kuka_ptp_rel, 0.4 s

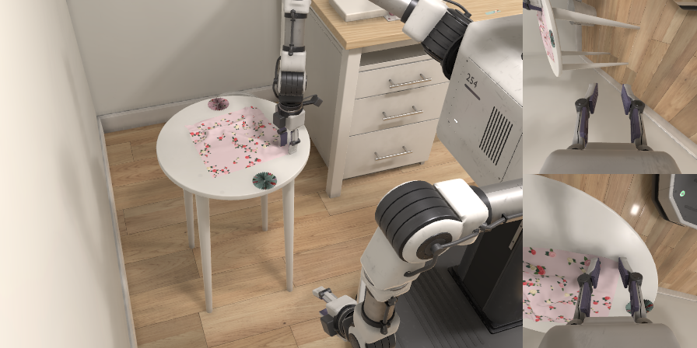R joints 123 44 121 -107 -23 50, 390 -418 635, 1 -1 -100, -33 94 -1, 34. L joints 102 2 104 95 -51 -88, 483 91 621, 7 -78 -62, -14 61 -78, 40. Torso joints 512. Camera 813 688 1662, -21 -69 -70, -96 29 0

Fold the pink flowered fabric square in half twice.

R: PTP_REL {A1 0.23, A2 0.46, A3 -0.50, A4 2.04, A5 -0.11, A6 -2.39}
R: GRIP(24.3)
